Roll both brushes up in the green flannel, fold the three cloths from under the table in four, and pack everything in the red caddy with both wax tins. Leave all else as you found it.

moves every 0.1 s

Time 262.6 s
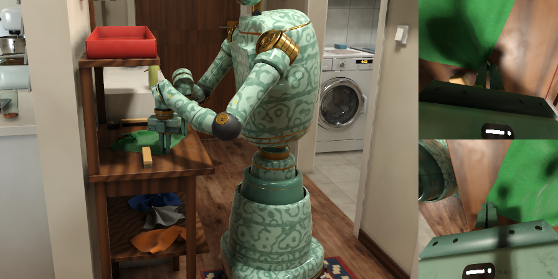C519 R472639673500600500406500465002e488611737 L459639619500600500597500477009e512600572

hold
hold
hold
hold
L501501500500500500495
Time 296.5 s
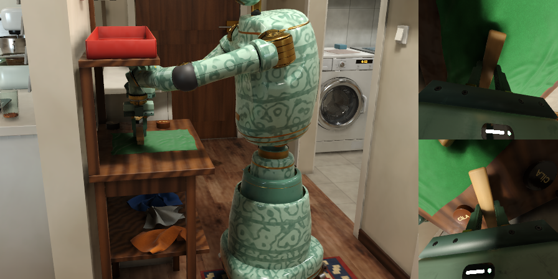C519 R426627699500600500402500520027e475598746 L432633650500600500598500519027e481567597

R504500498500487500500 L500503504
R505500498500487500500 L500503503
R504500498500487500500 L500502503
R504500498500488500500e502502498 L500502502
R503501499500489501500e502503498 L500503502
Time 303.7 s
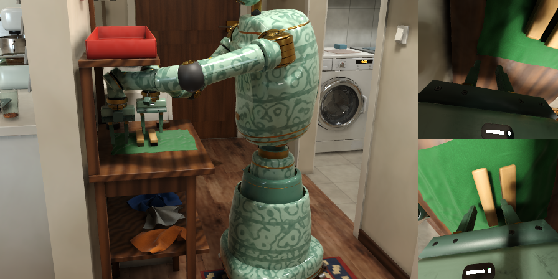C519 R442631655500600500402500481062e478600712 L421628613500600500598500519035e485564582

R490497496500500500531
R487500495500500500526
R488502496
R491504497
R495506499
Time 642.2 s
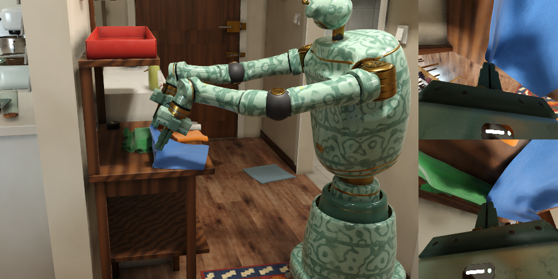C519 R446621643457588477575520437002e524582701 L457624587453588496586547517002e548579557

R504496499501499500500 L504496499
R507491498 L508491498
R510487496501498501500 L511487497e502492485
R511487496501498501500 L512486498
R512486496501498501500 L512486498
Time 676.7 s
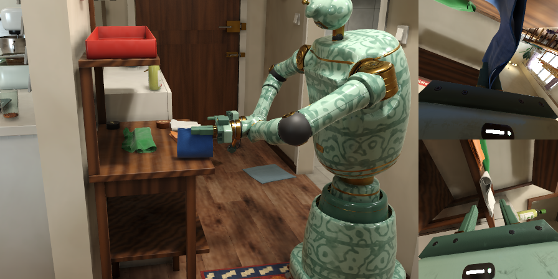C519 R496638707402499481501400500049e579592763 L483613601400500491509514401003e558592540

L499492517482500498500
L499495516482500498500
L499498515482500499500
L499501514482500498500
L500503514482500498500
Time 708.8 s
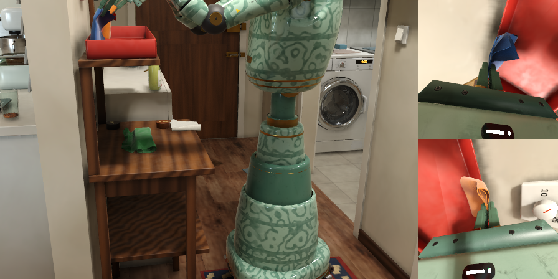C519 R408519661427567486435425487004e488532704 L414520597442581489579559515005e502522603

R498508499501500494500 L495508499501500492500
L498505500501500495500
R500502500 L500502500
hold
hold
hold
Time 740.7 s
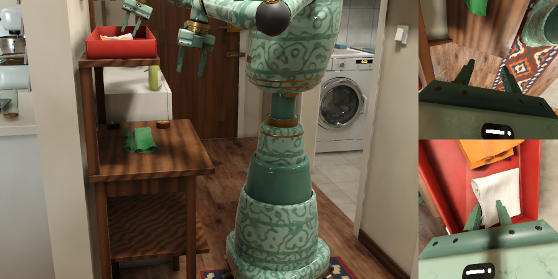C519 R415542701463589475411458483034e483512766 L482565600480598496596521519059e540519547

R507501501
R506501501
hold
hold
hold
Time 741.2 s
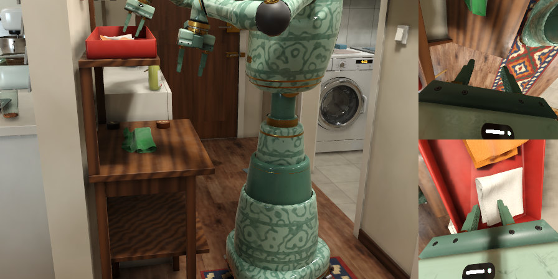C519 R418542702464590475410459483040e484512767 L483565600480598496596521519059e540519547

R501494500501500500500
R501486500502500499500
R501481500502500499500
R501479500503501499500
R502478500504501499500
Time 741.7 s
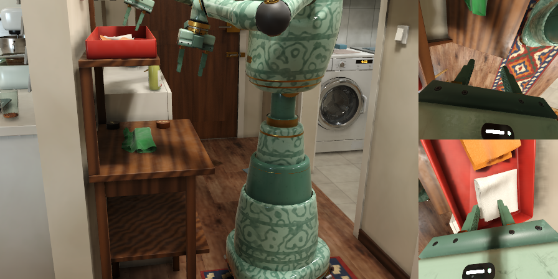C519 R418536702465591477410460482040e482507766 L483565600480598496596521519059e540519547

R505478499504501499503
R509480498504501498500
R512481496504501498500
R513485496504501498500
R513488496503501498500
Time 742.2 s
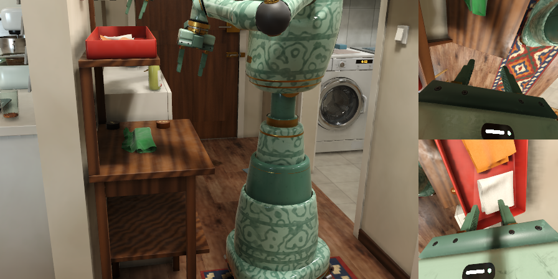C519 R422525700467593484409464481043e480499763 L483565600480598496596521519059e540519547

R508494498502501499500
R503498499
hold
hold
R513502499501500499505 L499500504500500500506
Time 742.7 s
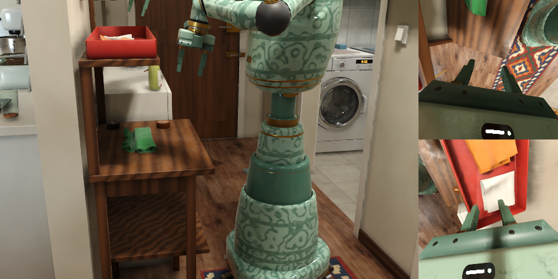C519 R424522700468594487408466482043e479497763 L483565600480598496596521519059e540519547

R526502498502500497511 L499500508500500500514
R534502497502501497500 L499499512
R538503496503501496508 L498499514500500501509
R540505496503501495500 L497499516
R540507495504500494508 L497499517500500500509
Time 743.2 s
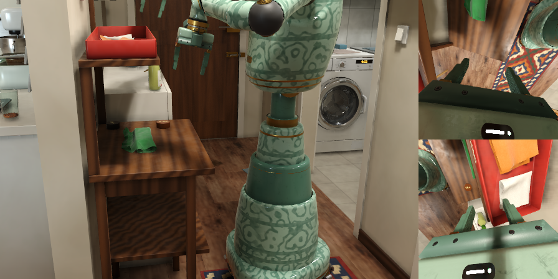C519 R441523697473596491406472482062e481493766 L481564606479598496596521519082e535519550

R536508494504501494500 L497499518
R532510493504501495510 L496499518500500500505
R528514493502500496500 L497500519
R524519493501500498509 L497500520501500500504
R521527493500500499500e498515496 L497499520
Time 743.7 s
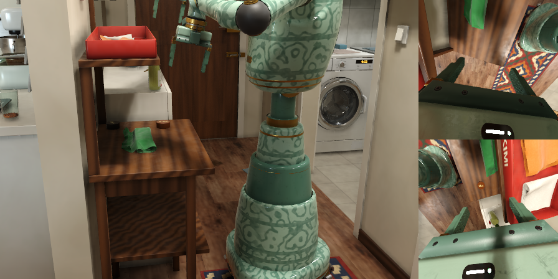C519 R457529694480598496404479481089e481491765 L479563616479598496596521519100e527519556

R519534492500500500509 L496499519500500500504e486502513
R516540492 L496499518
R513542493499500500507 L497500517500500500504
R511543494 L498500516
R508542495499500499505 L498500515
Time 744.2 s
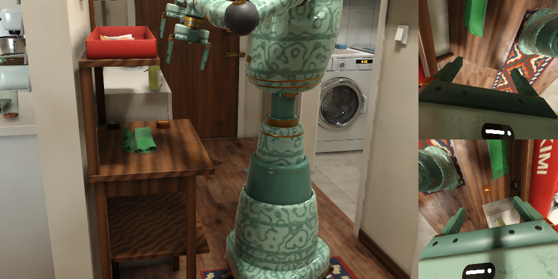C519 R464549690480598496404479481105e480504763 L478563625479598496596521519108e520520563

R505538495 L498500513
R503533496500500500500 L498500511
R502520497
hold
R501501500 L501501500
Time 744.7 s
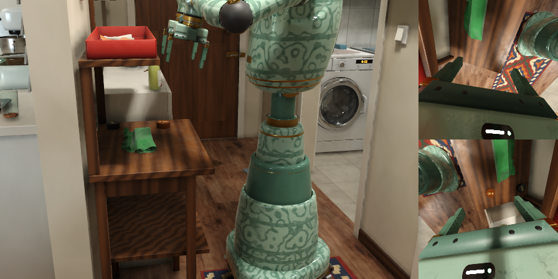C519 R465562688480598496404480481110e481512762 L477562629479598496596521519108e517519566

hold
hold
R500504500 L500504500
R500509500e498503500 L500509500e497498497
R500515500e496507500 L500515500e495499496
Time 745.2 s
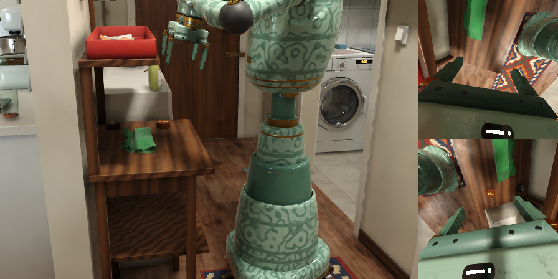C519 R466564688480598496404479481110e481513762 L477564629479598496596521519108e517519566

R500520501e495511501 L500520500e494504495
R500524500e495515500 L500524500e495510496
R501529500e496519500 L500529500e495514497
R501526500e496518500 L500526500e496514497
R500523500e496517500 L501523500e496514497
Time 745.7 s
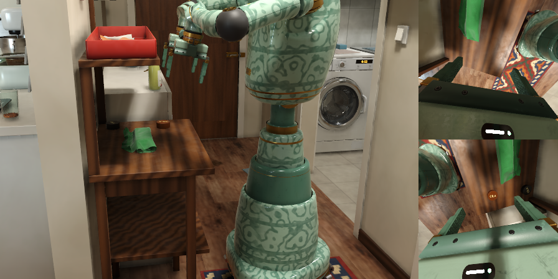C519 R466576688480598496404480481110e479522762 L477576629479598496596521519108e515525564

R500522500e495516500 L501522500e495514498
R500523500e495518500 L500523500e495516498
R500522500e495517500 L500522500e495515498
R500520500500500499500e495516500 L500520500e495514498
R501521501e495517500 L501521500e495514498
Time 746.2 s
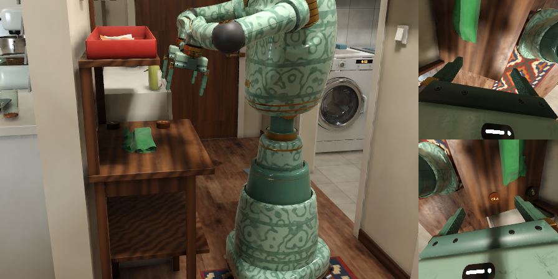C519 R465587688480598496404480481110e477531762 L477587629479598496596521519108e512534563

R501521501e495517500 L501521500e494515498
R500522500e494517499 L500522500e494516498
R500522500e494518499 L500522500e494515498
R500522500e494518499 L500522500e494515498
R501521500e494517499 L501521500e493515498
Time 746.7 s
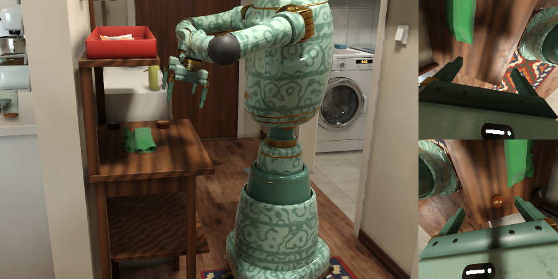C519 R465597688481598496404480481110e474541762 L477597629479598496596521519108e509542562

R501521500e493517499 L501521500e493515498
R500522501e493517499 L500522500e493515498
R500522501e493517499 L500522500e492514498
R500520500e492516499 L500520501e492512498
R501518500e492513499 L501518501e491510498
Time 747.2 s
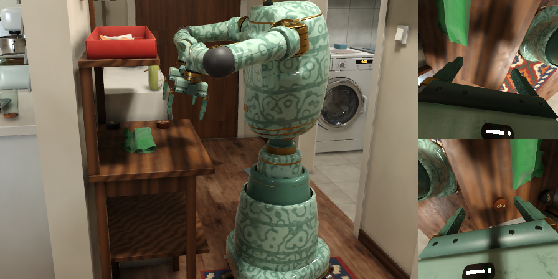C519 R465609688481598496404480481110e471551762 L477609629479598496596521519108e505550561

R501513500e493508499 L501513500e492505498
R501507501500500501500e495502499 L501507500e495499499
Le498495500
hold
hold
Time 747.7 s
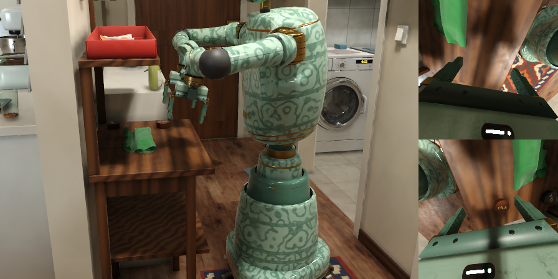C519 R466612688479598495404479482110e469553762 L477612629479598496596521519108e503551561

hold
hold
R497504499 L496503500
R492506497500500500496 L492506500
R488508496 L487508500
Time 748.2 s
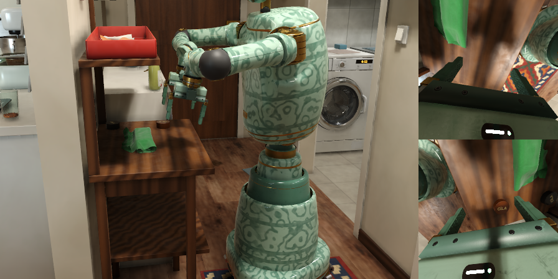C519 R464613688480598496404479481106e469554761 L475613629479598496596521519108e503552561

R486509496500500500497 L485509500500500500495
R485510495 L484509500
R483510495500500500497 L483510499501500500495
R481510495 L481510499
R481511495500500500497 L480511499500500501497
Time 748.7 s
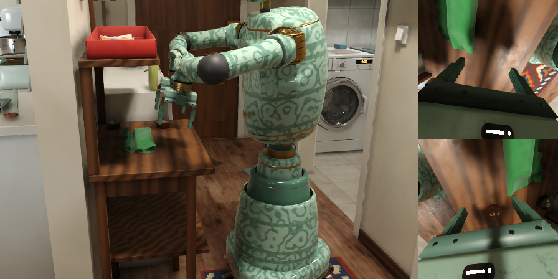C519 R455618686480598496404480481100e468557759 L466618629480598497596520519100e502556563

R480511494 L479511499
R479511494 L479511499500500500500
R479510494500499500500 L478510499501500499500
R479510494501499499500 L478510498501500498500
R479509494501500498500 L478509498500500498500
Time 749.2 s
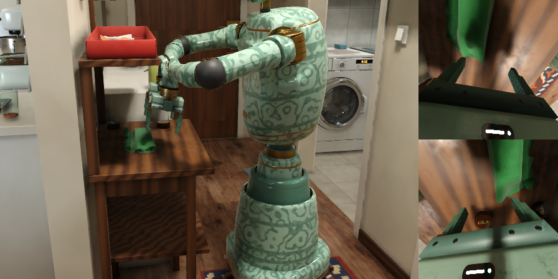C519 R444623683481598497404481480097e467560754 L455623628481598497596519519097e500559567

R480509494500501497497 L479509498500500498497
R481509495500500497500 L481509499501500498497
R483510496500500497500 L482509499501500497500
R484510496501500496500 L484509499501500496500
R486510497501500496500 L485509498501500495500
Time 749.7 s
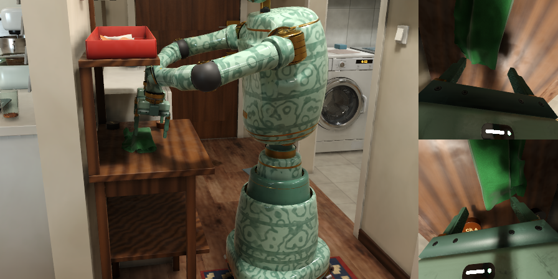C519 R434627680488599498403488481094e466563748 L445627628487599498597513519094e497562573

R488509497501500496500 L488509498501500495500
R491508498501500496500 L490508499501500496500
R495505499 L494505500
hold
hold
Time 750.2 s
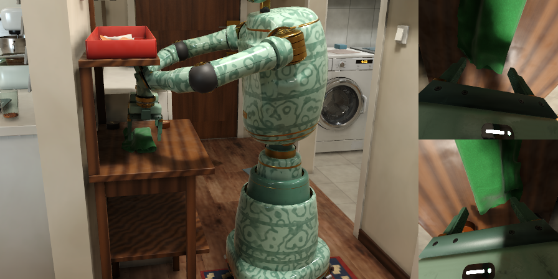C519 R430630680494600499402494480094e465564743 L440630627494600499598506519094e495564577

hold
hold
R499503500500500499500 L501503500
R497504500 L502505500500500499500
R496505500500500498500 L502507500500500498500
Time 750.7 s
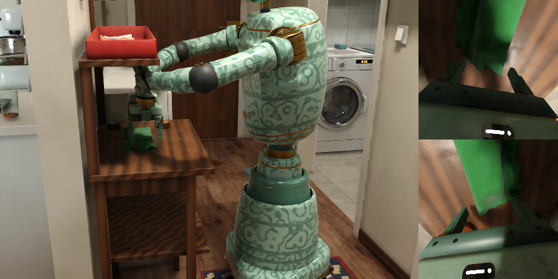C519 R430631680494600499402494480094e465565743 L441631627494600499598506519094e495564577

R497505500 L501507500500500498500
R498505499500500498500 L501507501500500498500
R498505499 L501506500500500498500
R498506500500500498500 L501506500500500498500
R499506500 L501507500
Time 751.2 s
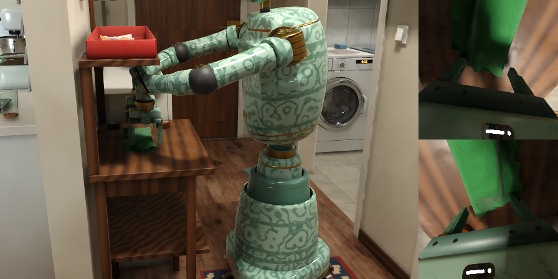C519 R428634679498600499402498480094e465566740 L441634627498600499598502519094e495566579

R500506500 L501507500
R501506500 L500506500500500499500
R501506500500500499500 L500506500
R500506500 L500507501
R500506500 L501507500
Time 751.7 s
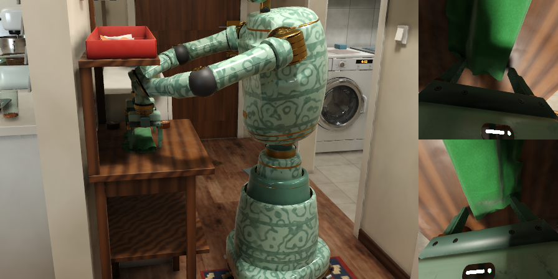C519 R428636679500600499402499481094e465568739 L441637627499600499598501519094e495568581

R501506500 L501507500
R501505500
L500503500501500499500
hold
hold
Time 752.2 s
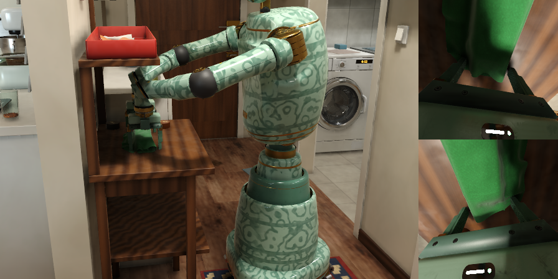C519 R428638679499600499402499480094e466569739 L441639627500600500598500519094e495569581

hold
R500501500500501499496 L501501500499500500496
hold
R501501499501500500496 L500500500500500501496
hold
R501501500500500500496 L500500500500500500496
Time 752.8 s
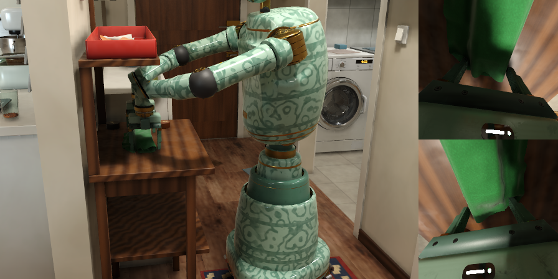C519 R428638679500600500402500481087e466569738 L441639627499600500598501519087e495569581

L500501501
R500501500500500500496 L500501501500500500496
hold
R501500499500500500496 L500500500500499500496
hold
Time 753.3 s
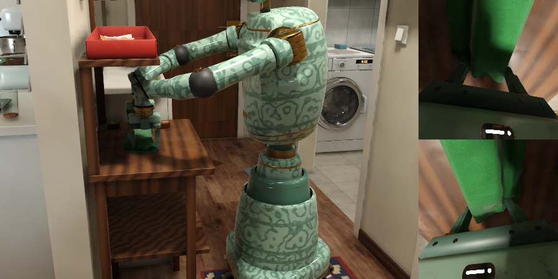C519 R428638679500600500402500481075e465569738 L441639627500600500598500520075e495569581

R500501500500500500496 L500501501500500500496
hold
R501501500500500500496 L501501500500500500496
hold
R501501500500500500496 L500500500500500500496
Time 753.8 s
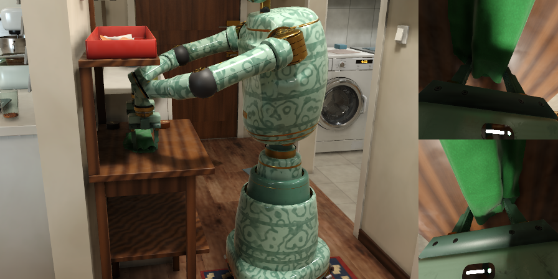C519 R428638679500600500402500481067e466569738 L441639627500600500598500520067e495569581

R500501500
R500501500500500500496 L500501500500500500496
L501501500
R501500500500500500496 L501501500500500500496
hold
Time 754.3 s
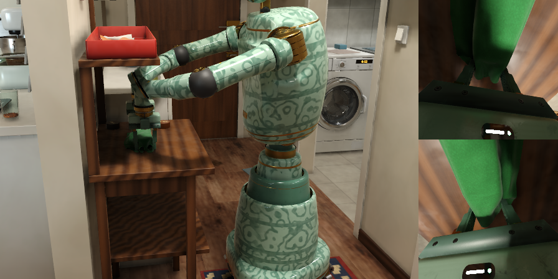C519 R428638679500600500402500481055e466569738 L441639627500600500598500520055e494569581

R500501500500500500496 L500501500500500500496
hold
R500501500500500500496 L501501500500500500496
L501500500
R501500500500500500496 L500500500500500500496
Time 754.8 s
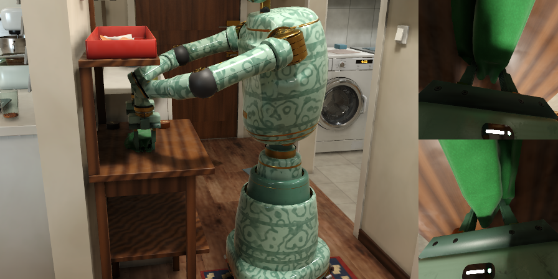C519 R428638679500600500402500481047e465569738 L441639627500600500598500520047e495569581

L500500501500501500500
R501501500500500500496 L500501501500501500496
R501501500
R501501500500500500496 L500501500500500500496
hold
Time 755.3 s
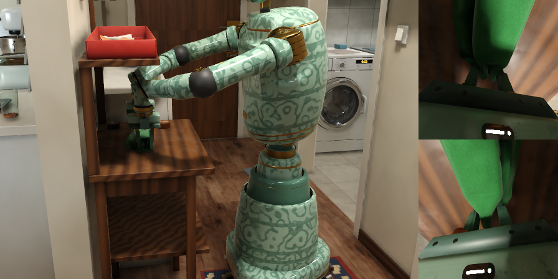C519 R428638679501600500402501481035e465569738 L440639628500600500598500519035e494569582

R501501500500500500496 L501500500500500500496
hold
R500501500500500500496 L501501500500500500496
R500501500 L500501501
R501501499500500501496 L500501501500500500496
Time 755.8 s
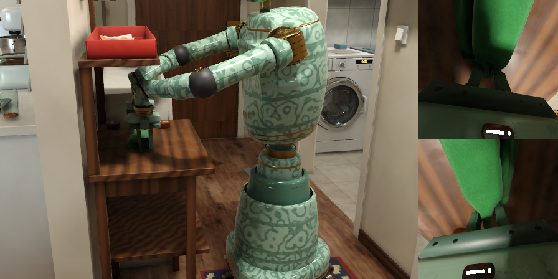C519 R428638679501600500402501481027e466569738 L441639628500600500598500519027e494569582

L500501501
R501501499500500500496 L501501501500500500496
hold
R500501499500500500496 L500501501500500500496
hold
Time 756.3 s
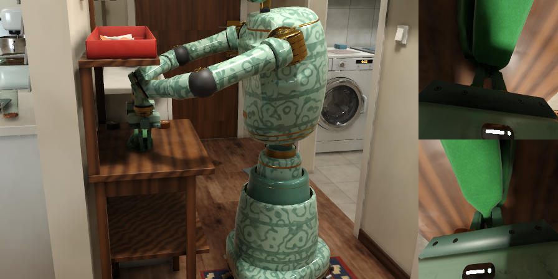C519 R429638678500600500402500481016e465569738 L441639628500600500598500519016e494569582

R500501500500500500496 L500501500500500500496
hold
R500501500500500500497 L501501500500500500497
hold
R500501501500500500497 L500501500500499500497
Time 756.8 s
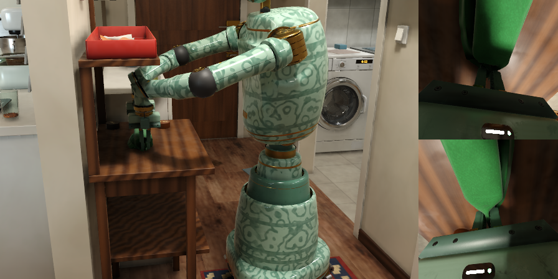C519 R428638678500600500402500481009e465569738 L441639628500600500598500519010e494569582

hold
hold
hold
L501502499500500500497
L501502499500500500506
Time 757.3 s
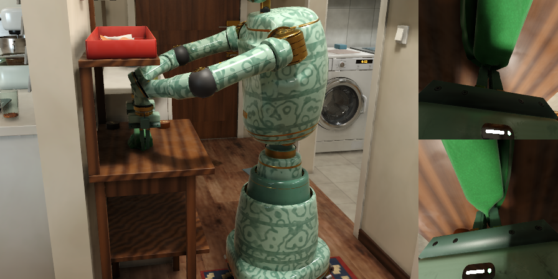C519 R428638678500600500402500481008e465569738 L441638628500600500598500520006e494569582

R501500500 L501501499500501500506
R501498500 L500498500500501500506
R501496500 L500496500
R501494500 L501495500
R501493500500499501500 L501494500
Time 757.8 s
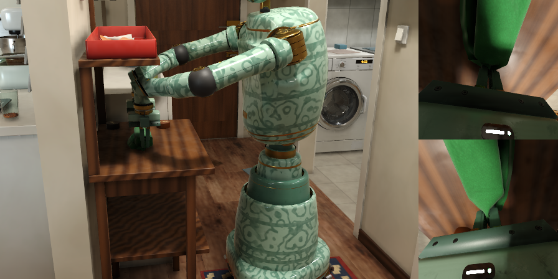C519 R429636678500600500402500481007e465568738 L441637628500600500598500519006e494568582

R501493500 L501493501499500501500
R502493500 L501493501
R502493500 L501493501
R503493500500500501500 L502493500500500501500
R504493500500500502500 L503493500
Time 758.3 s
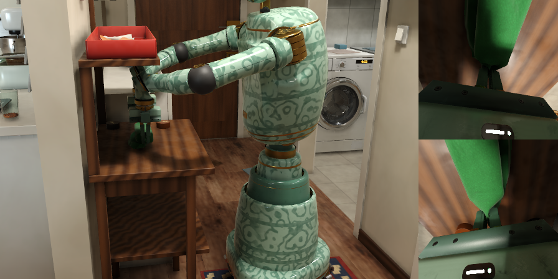C519 R430632678499600500402499480007e465566740 L441633629498600499598502519006e494566581

R504493501 L503493500500500502500
R504493501500500501500 L503494501
R504495501500500501500 L503495501
R504496501 L504496501500500501500
L503497501
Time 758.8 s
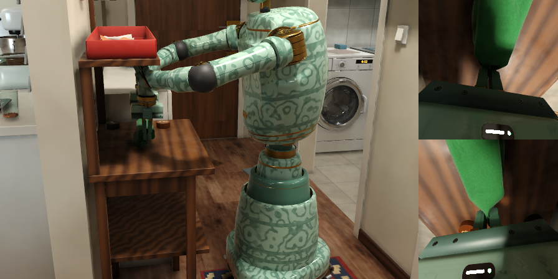C519 R431629678497600500402497480007e465564742 L443630629496600499598504519006e494564578

hold
R501500500
hold
hold
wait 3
R501501500500500501500
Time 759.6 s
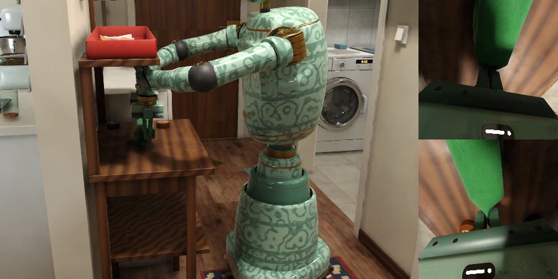C519 R432629678497600500402497480007e465563742 L443629629496600499598504519006e495564578

hold
hold
R501500501500500500497 L501501500500500500504
R505500501 L505500501
R510500502 L510500501
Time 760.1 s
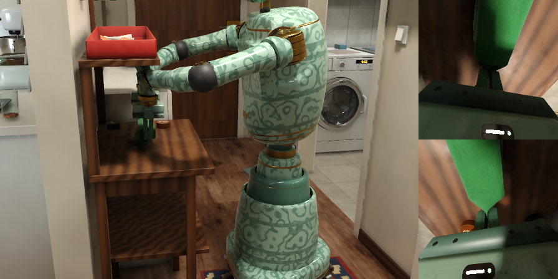C519 R432628678496600500402496480004e465563743 L443630629496600499598504519005e495564578

R513499503499501501500 L513499501499500501500
R514499503 L514500501
R515499502 L515499501500500501500
R515500502500500500500 L516499501500500501500
R516499501500500501500 L516499501
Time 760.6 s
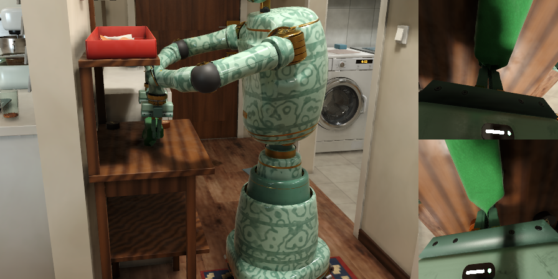C519 R440628679495600499402495481004e465563747 L451629630494600499598506519005e497563573

R517498501 L517499501
R518498502500500501500 L518498501500500501500
R519498502500500501500 L520498500
R522497501500500501500 L522498500499500501500
R523497500500500501500 L523498499499500501500
